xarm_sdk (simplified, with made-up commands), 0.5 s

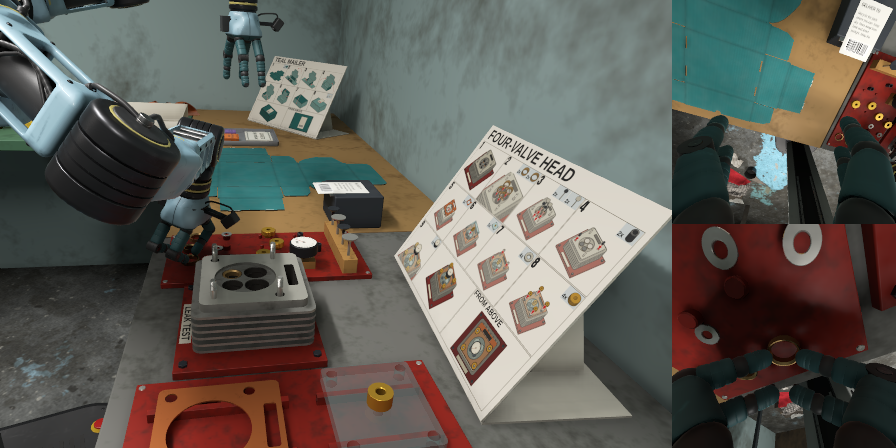R 302 -150 812, -15 16 -98, -71 -71 0, 19, tips 19 -17 109, 19 18 109, -19 12 106, -19 -12 106. L 518 135 1090, 0 0 -100, 0 -100 0, 112, tips 19 66 131, 19 -66 131, -19 -66 131, -19 66 131. Base. Camera 155 -934 1213, 47 80 -38, 87 -48 7
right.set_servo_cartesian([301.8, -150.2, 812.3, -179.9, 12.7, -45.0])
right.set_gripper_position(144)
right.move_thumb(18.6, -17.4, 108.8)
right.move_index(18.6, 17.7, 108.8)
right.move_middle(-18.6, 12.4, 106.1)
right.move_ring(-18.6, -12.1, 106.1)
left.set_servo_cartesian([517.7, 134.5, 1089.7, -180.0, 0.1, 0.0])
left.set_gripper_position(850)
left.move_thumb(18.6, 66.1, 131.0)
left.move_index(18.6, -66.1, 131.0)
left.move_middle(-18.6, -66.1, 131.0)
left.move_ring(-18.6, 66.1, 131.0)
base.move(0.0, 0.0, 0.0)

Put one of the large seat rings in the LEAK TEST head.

right.set_servo_cartesian([304.3, -163.8, 844.1, -180.0, 12.8, -39.4])
right.set_gripper_position(28)
right.move_thumb(18.5, -12.8, 106.3)
right.move_index(18.6, 10.7, 106.0)
right.move_middle(-18.6, 11.3, 106.3)
right.move_ring(-18.6, -11.0, 106.3)
left.set_servo_cartesian([517.7, 134.7, 1089.7, -179.9, 0.2, 0.0])
